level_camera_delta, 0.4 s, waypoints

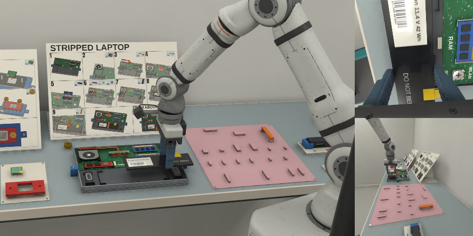R 41 855 1421, 0 100 0, -26 0 97, 57. Base. Camera 923, 4 46 89, 100 -8 0

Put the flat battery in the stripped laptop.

R434523490500500501490 B500500500
